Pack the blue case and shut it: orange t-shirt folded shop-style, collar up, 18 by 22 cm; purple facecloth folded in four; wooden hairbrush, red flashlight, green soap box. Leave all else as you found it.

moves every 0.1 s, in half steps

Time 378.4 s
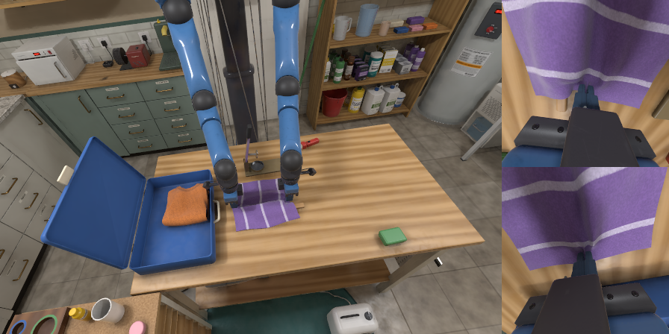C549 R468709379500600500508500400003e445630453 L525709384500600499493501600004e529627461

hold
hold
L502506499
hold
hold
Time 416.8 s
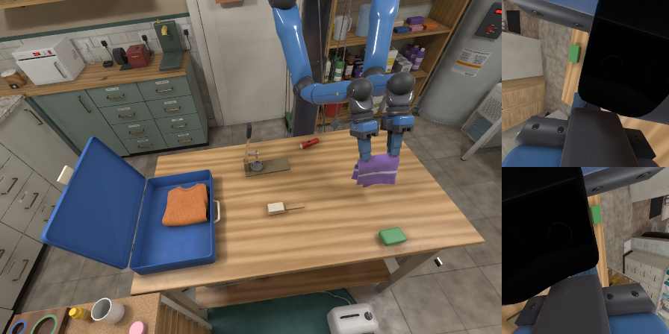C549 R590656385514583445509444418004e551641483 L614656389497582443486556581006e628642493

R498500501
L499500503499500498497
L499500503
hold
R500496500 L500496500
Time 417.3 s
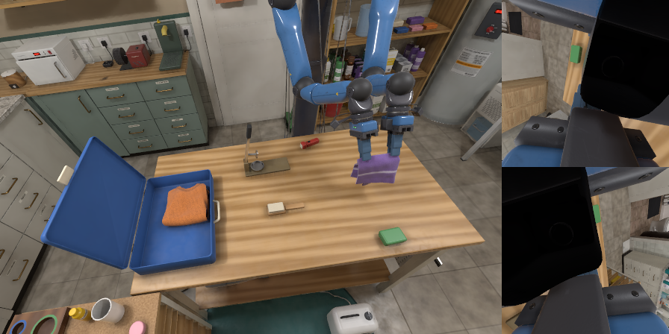C549 R589656386514582445508443418004e551642484 L613655389498582442486557581006e628642493

R500484500e500484500 L500484500e500484500
R500466500e500466500 L500466500e500466500
R499454503e500456500 L499452503e500456500
R499450503e502456499 L499450503e499456498
R501452502e502458499 L501452502e501458497
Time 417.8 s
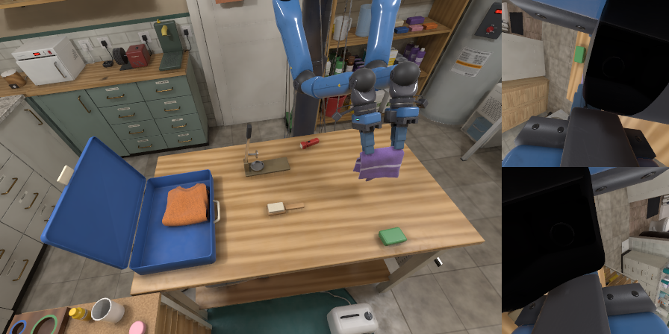C549 R589646386514582445508443418004e551633483 L613646388498582442486557581006e628633493

R500460500e500460500 L500462500e501460502
R500476500e497468504 L500478500e500468504
L500492500
hold
hold
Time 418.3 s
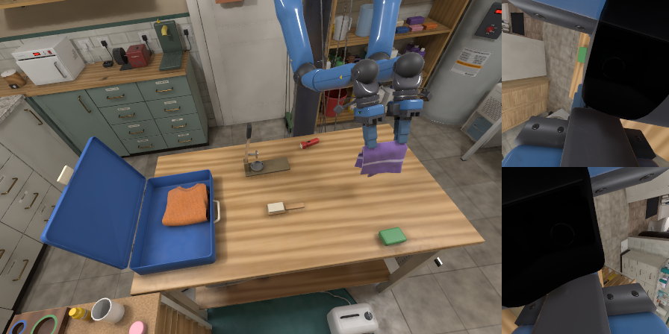C549 R589641386514582445508443418004e551627484 L614641389498582442486557581006e628627493

hold
hold
hold
hold
hold
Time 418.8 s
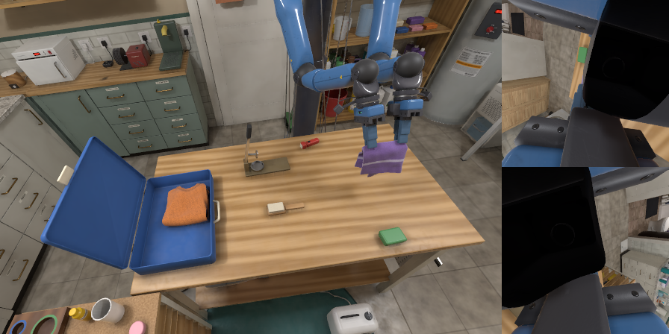C549 R589641386514582445508443418004e551627484 L614641388498582442486557581006e628627493

hold
hold
hold
hold
B500498500
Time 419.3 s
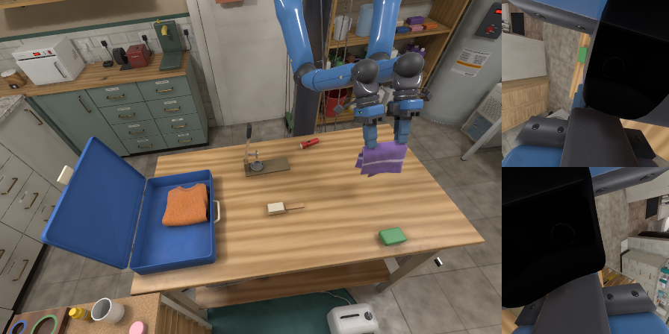C549 R589641386514582445508443418004e551627484 L614641388498582442486557581006e628627493

B500493500
B500488500
B500483500
B499478500
B499474500
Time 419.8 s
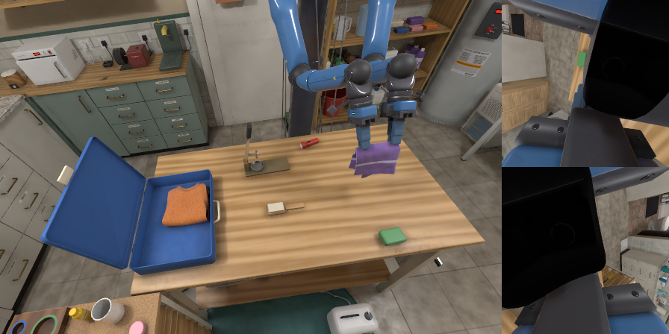C549 R583641385514582445509443418004e543627483 L607641388498582442486557581006e620627493

B500470500
B500465500
B499461500
B499458500
B499455500
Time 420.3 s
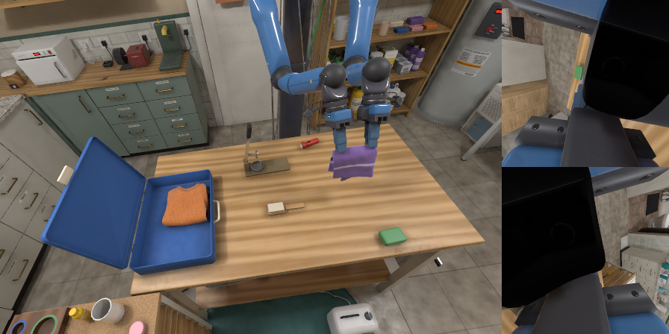C549 R563641383514582445509443418004e523627481 L587641386498582442486557581006e601627490

B499451500
B499447501
B500445501
B499443500
B499441500
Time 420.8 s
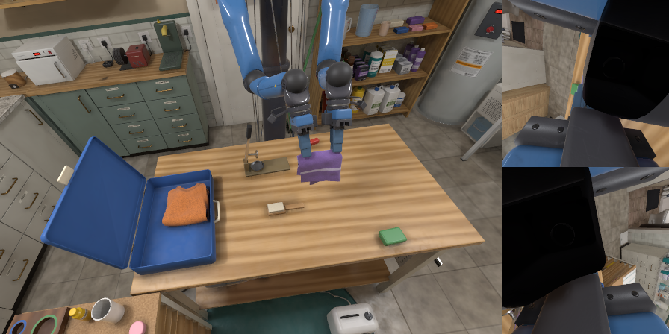C549 R536641380514582445509443418004e494627478 L560640383498582442486557581006e571627487

B499439500
B499438500
B499437500
B499437500
B499436500
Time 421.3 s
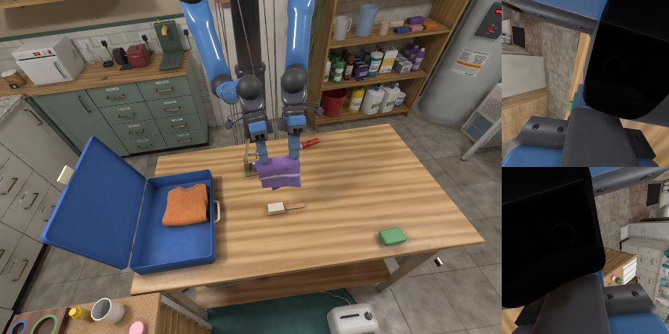C549 R498641376514582445509443418004e459627474 L522640379498582442486557581006e537627484

B499437500
B499437500
B499438500
B499439501
B499441501
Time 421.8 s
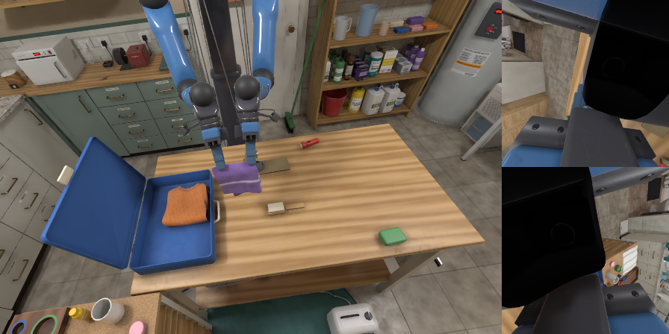C549 R464641372514582445509443418004e425627470 L488640375498582442486557581006e502627480

B499443500
B499446500
B499448500
B499452500
B500455500
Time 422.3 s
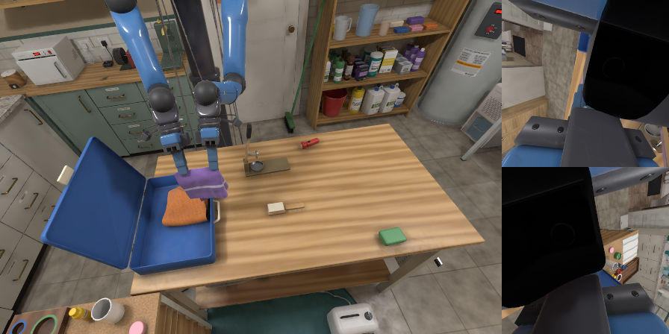C549 R434641369514582445509443418004e395627467 L458641372498582442486557581006e472627477

B500458500
B499462500
B499466500
B500470500
B500475500
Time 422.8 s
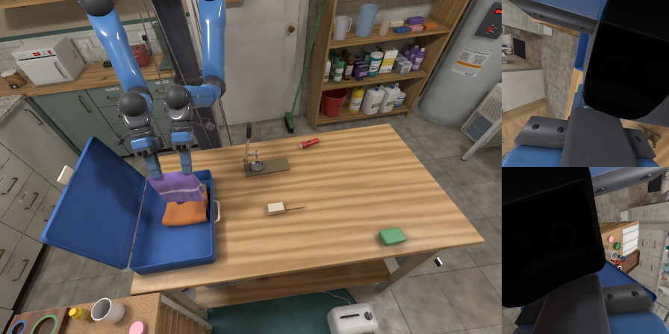C549 R414641367514582445509443418004e375627465 L438640370498582442486557581006e452627475

B499480500
B499484500
B500489500
B500494500
hold
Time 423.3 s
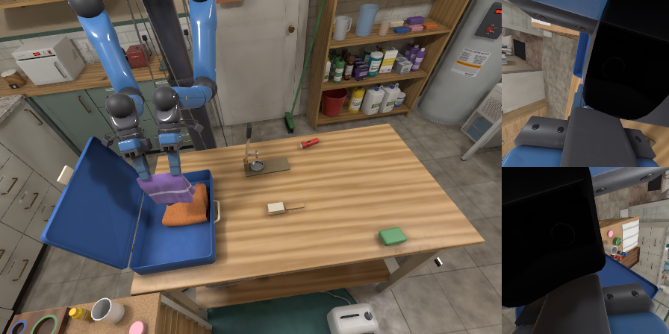C549 R406641366514582445509443418004e367627464 L430640369498582442486557581006e444627474

hold
hold
hold
hold
hold
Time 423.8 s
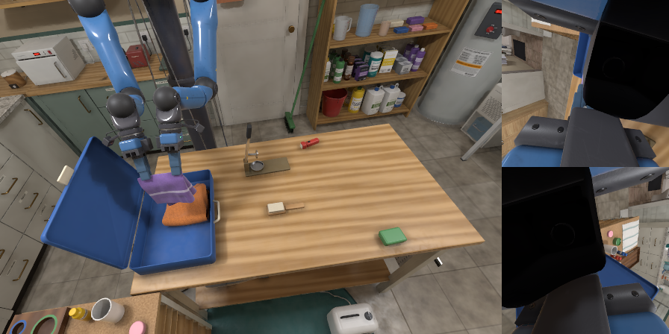C549 R407641366514582445509443418004e367627464 L431641369498582442486557581006e444627474

R498500501500500500500
hold
hold
hold
R500498500
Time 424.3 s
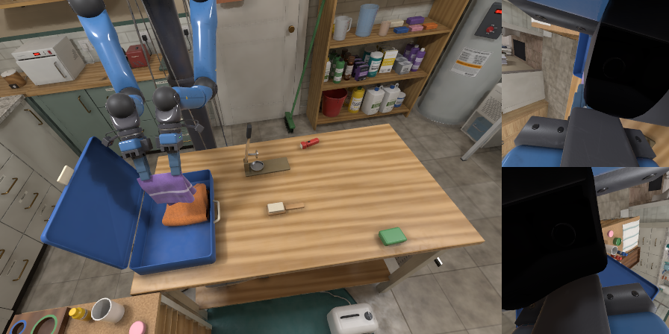C549 R406641366514582445509444418004e367626464 L430641369498582442486557581006e444627474

hold
hold
hold
hold
R506498469495502498500 L506500469495500498500
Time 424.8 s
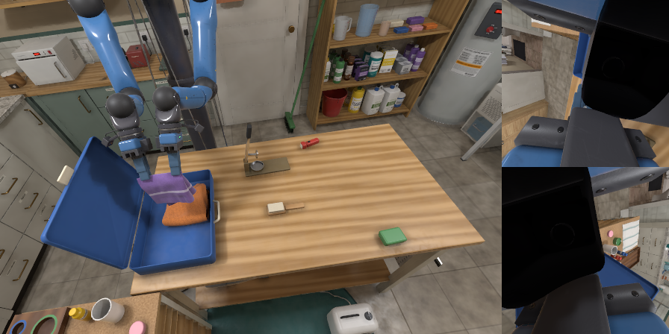C549 R406641365514582445509443418004e367626464 L430641368498581442486557581006e444627474

R512498436490502499500 L513500438490502499500
R514498423487502498500 L515500425488502500500
R514500423487500498500 L514500423488500500500
R512498424487500498500 L515498425487500498500
R513496426487502498500 L514496428487500498500
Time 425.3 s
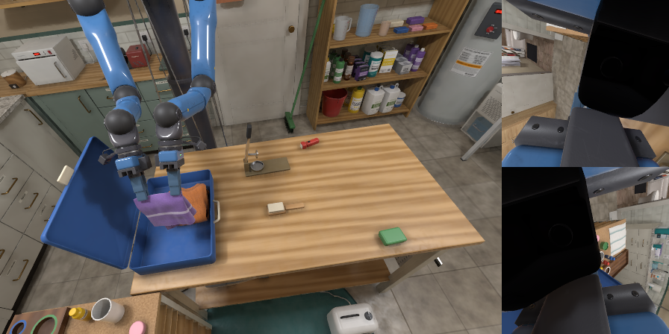C549 R410641346515577438508436423004e370619454 L434641350498576435487564576006e445619464

R513496429487502498500 L513496429487500498500
R511494434489500497500 L513496433487500498500
R507496459 L509496458
R504498486496500500500 L504498486
hold
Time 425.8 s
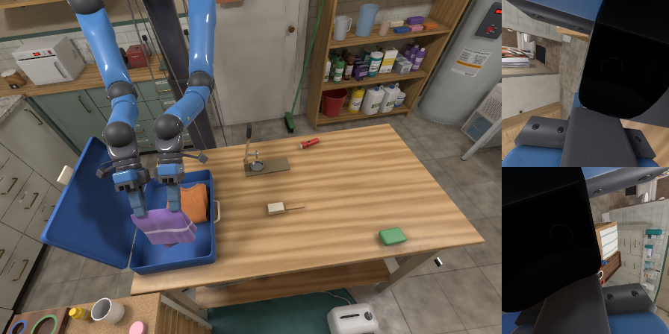C549 R412641333515572432507431428004e373610446 L436641336499572430488569571006e446612456

R499496503
hold
hold
hold
R500506500e498508501 L500508500e500508500
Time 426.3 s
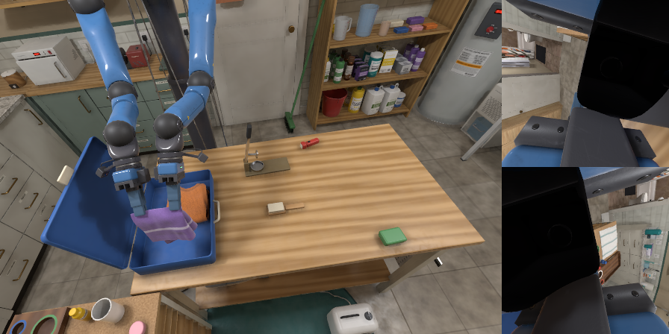C549 R412641333515572432507431428004e373610446 L436641336499571430488569571006e446612456

R500520500e498522501 L500520500e500520500
R500534500e500536500 L500532500e500534500
R500542500e498542501 L500542500e500542500
R500548500e499544503 L500550500e501544502
R500548500e499544503 L500548500e501542502
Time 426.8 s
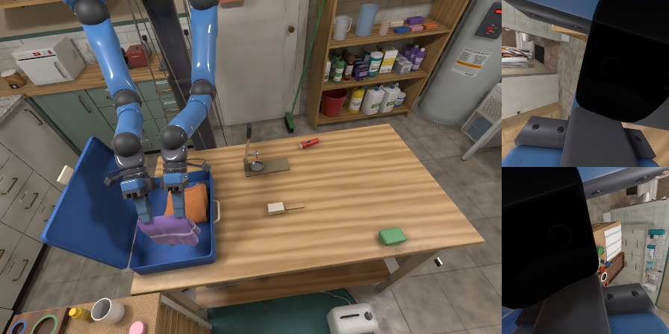C549 R412651333515572432507431428004e373619446 L436651336499572430488569571006e446621456

R500542500e498542501 L501540502e500542500
R501536502e498542501 L501536502e500540500
R499536503e498540501 L501536502e500540500
R498536501e498540501 L500536500e500538500
R500538500e500540500 L500538500e500540500
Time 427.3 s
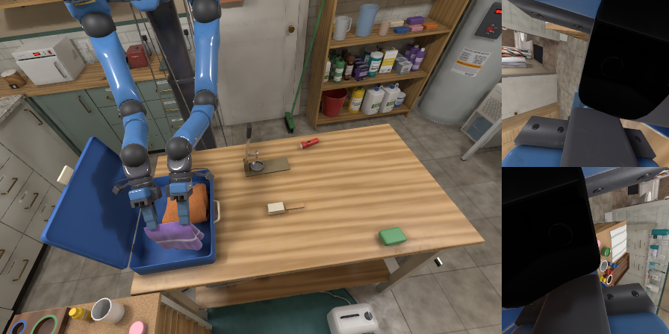C549 R412663333515572432507431428004e373631446 L436663336499572430488569571006e446632456

R500538500e500540500 L500538500e500540500
R500536500e498540501 L500538500e500540500
R500534500e498540501 L500536500e500540500
R500528500e500540500 L499528503e499540498
R498516501e500530500 L499514503e499530498
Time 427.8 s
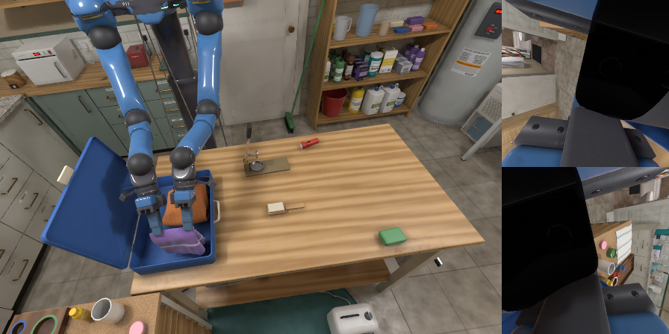C549 R412673333515572432507431428004e373641446 L436673336499572430488569571006e446643456

hold
L500498500
R501500502
hold
hold
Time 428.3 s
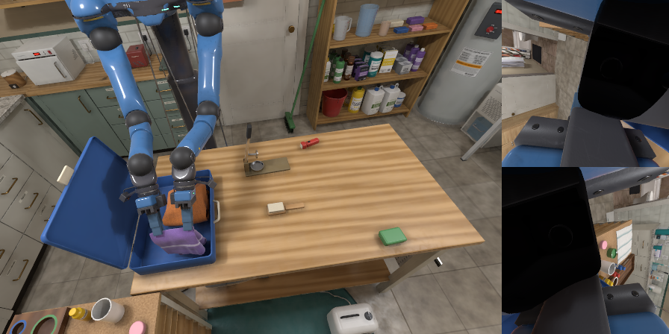C549 R412673333515572432507431428004e373643446 L436673336499571430488569571006e446644456

hold
hold
hold
hold
hold
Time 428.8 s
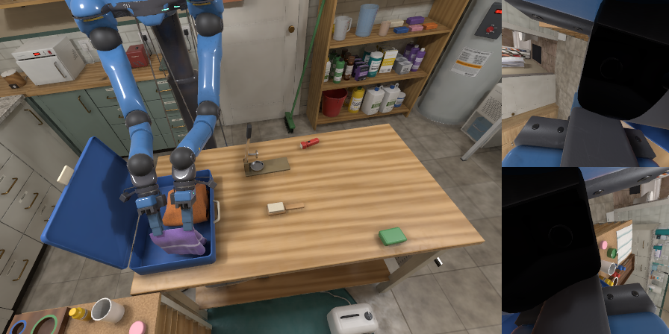C549 R412673333515572432507431428004e373643446 L436673336499571430488569571006e446644456

hold
hold
hold
hold
hold
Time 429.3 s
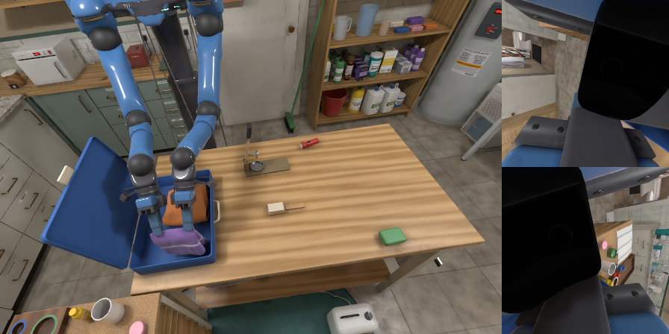C549 R412673333515572432507431428004e373643446 L436673336499571430488569571006e446644456

hold
R502498476495500498500 L504500475496498500500
R506500450490500499500 L509500451490498499500
R507502448490500499500 L509502447488500500500
R507504455492500498500 L507504455490500499500
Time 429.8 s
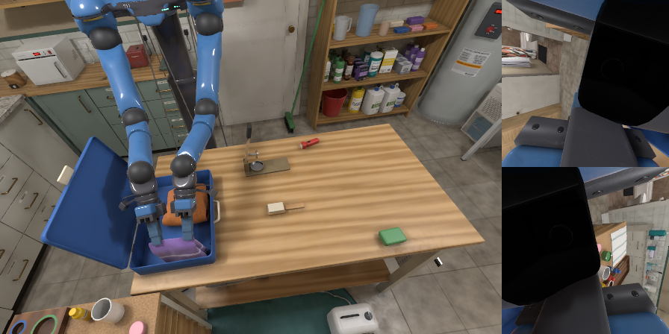C549 R414674324516568428506427432004e374637441 L438674327500567426487573567006e446638451

R505504468492500498500 L506502469493500499500
R503502480 L504502482495500498500
R501506493 L502508492
R498510501497500499500 L500512500
R498520505 L498518505498500501500
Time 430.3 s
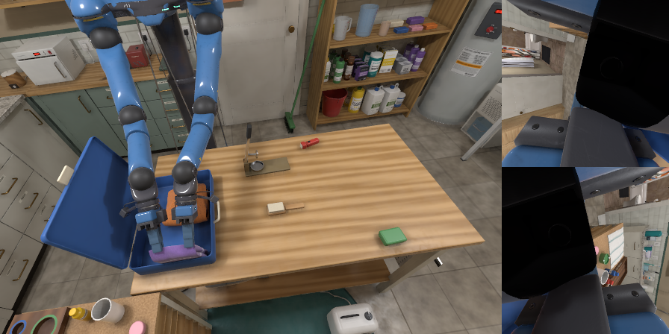C549 R414676320516566426506425434004e375631437 L438676323500565424488575565006e446634447

R498522508 L499522510
R497518515500500500500 L499518514500498500500
R497516523503500501500 L498516522503498501500
R497516527 L498516529504500500500
R496514530503500501500 L497516531504500500500
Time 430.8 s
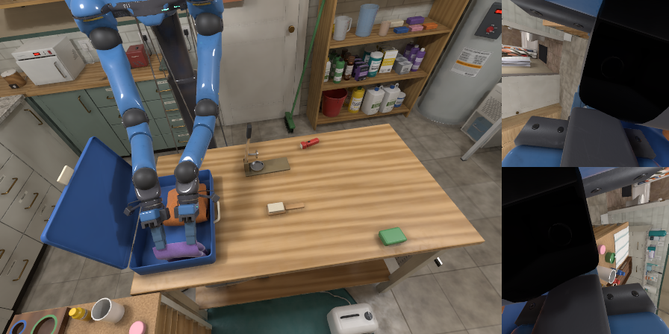C549 R414682326516567428506426433004e374637441 L438682329500567426487574567006e446639451

R496518530505500502500 L496516530504500500500
R496520530505500502500 L496520530505500502500
R496522530505500502500 L496522530505500502500
R496520530505500502500 L496522530504500500500
R496520530507500501500 L496522530507500501500
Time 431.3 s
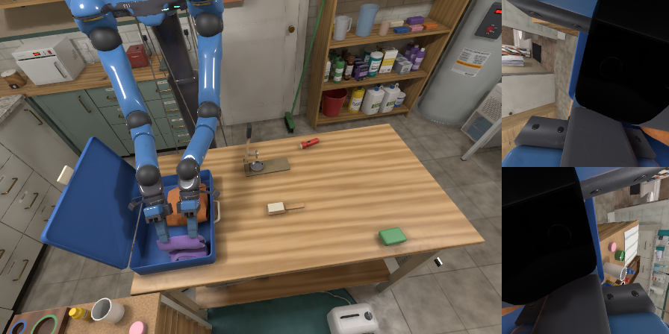C549 R412687334515571432507430429004e372644447 L437688337500571429487570570006e446646458

R496522530507500501500 L496522530507500501500
R496524530504500500500 L496522530507500501500
R496524530505500502500 L496524530507500501500
R498522529507500501500 L496524530507502501500
R498524529507500501500 L498524529505502502500
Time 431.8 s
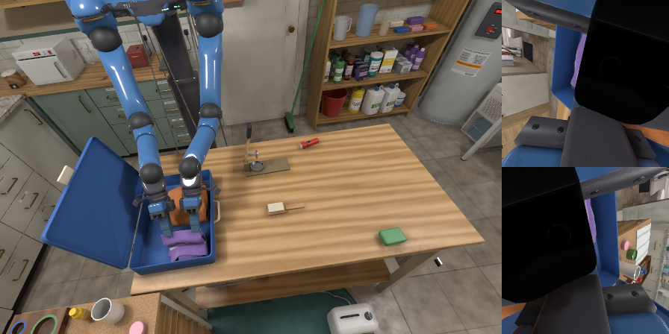C549 R412694342515575436507435425004e371650452 L436694345499575434487565574006e446651463

R497522527505500502500 L497522527505500502500
R496520525507500501500 L496520525507500501500
R495518524507500501500 L497518523509500500500
R496520521507500501500 L497518523507500501500
R497518520505500502500 L497518520507500501500
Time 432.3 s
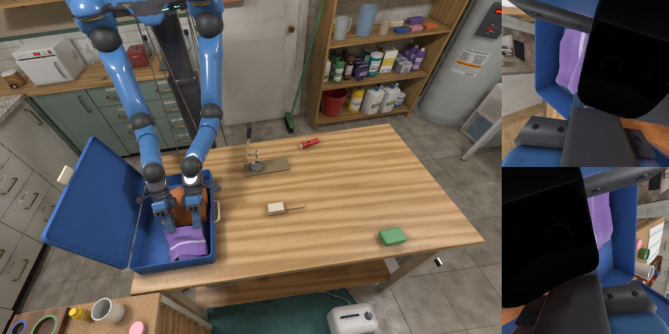C549 R411700348515579440508439421004e369653456 L435700352498579438486561578006e446655467

R497514520505500502500 L499516519507500501500
R497514520507500501500 L499514519507500501500
R498514517507500501500 L498514517505500502500
R499508510 L499508510
hold
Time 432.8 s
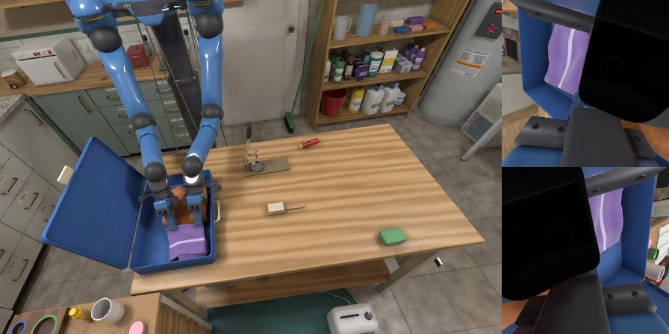C549 R410703352514581444508442419004e369655458 L434703356498581442486558581005e446656469

hold
R499490507 L499490507
R498484513 L499482514503502501500
R496484514 L497484515
R497488511 L497488511
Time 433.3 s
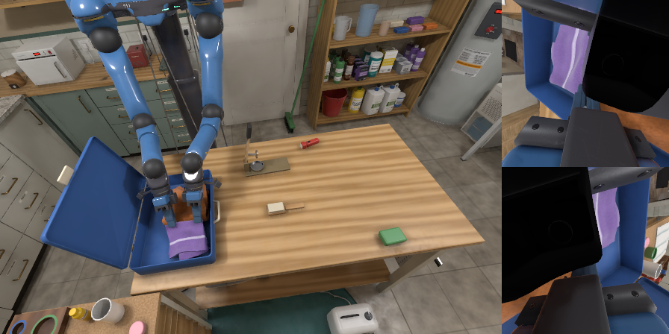C549 R410700354514581444508442419004e368656460 L434700358497582442486557581005e446657471

R499494507 L498494505
L501498502
L500502500
R501504497 L501506497
R501510493 L501510493
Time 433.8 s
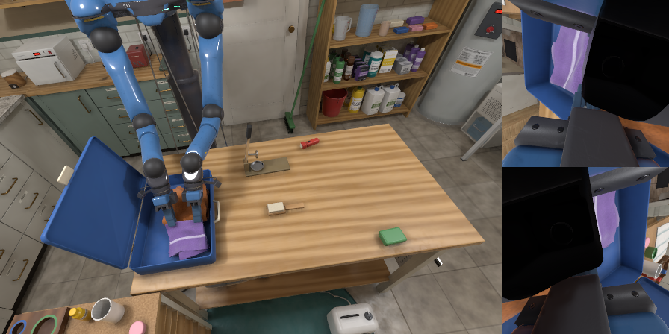C549 R410700355514581444508442419004e368657461 L434700358497582442486557581005e446657471

R501514490 L502512492
L502510495
R500504500
hold
hold
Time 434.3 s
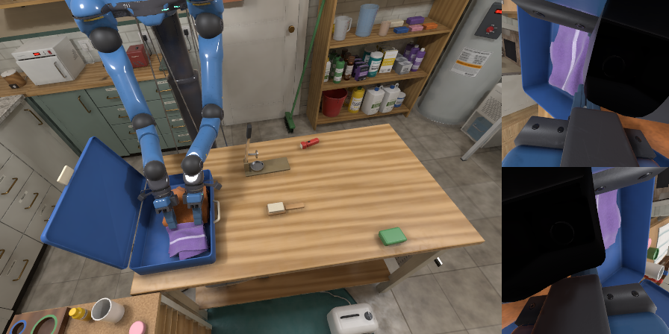C549 R410702354514581444508442419004e369656460 L434702357497582442486557581005e446657470

L499498498499500498510
L500498496499500498508
L502498495
L503496496501500502512
L500494500
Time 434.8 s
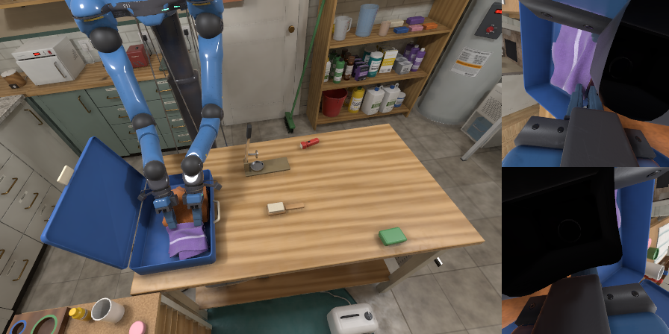C549 R410702354514581444508442419004e369656460 L434702356497582442486557581014e446656469

L499492503
L500482512
L501472518
R500498500 L501466518
L501466513
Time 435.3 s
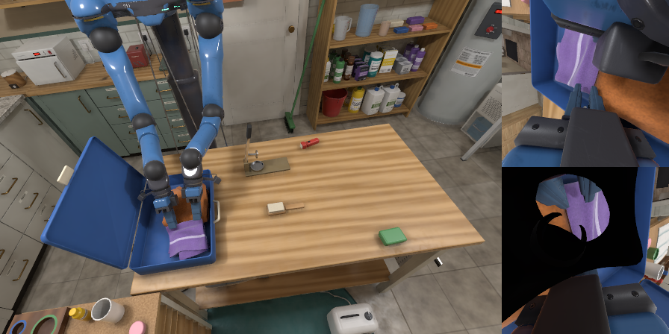C549 R410702354514581444508442419004e369656460 L434696359497582442486557581017e446658472

L500468504498500501500
L502472495494502501500
L504476486492502502500
L504476482493500504497
L502474476493500504500
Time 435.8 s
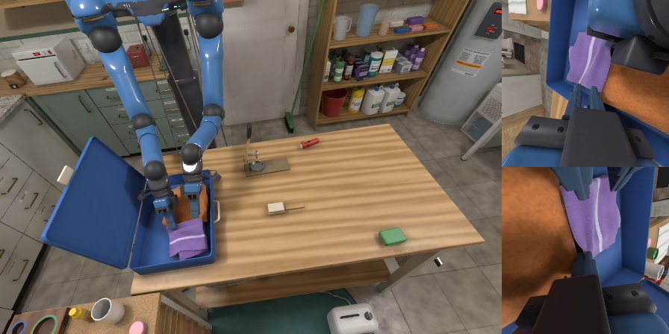C549 R410702354514581444508442419004e369656459 L435688356495578438486561578017e447658471

L503478469495500503500
L504480463495502503500
L505480460493502504500
L504490475
hold
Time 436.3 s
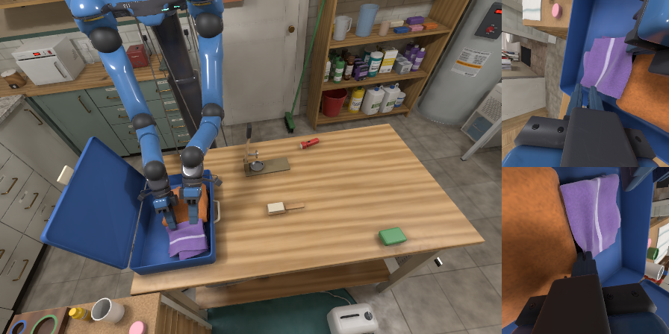C549 R410702354514581444508442419004e369656459 L436684348492575435485564575014e448653465

hold
hold
hold
L496494493497510490500
R500500500499500498500 L493490483495522482497
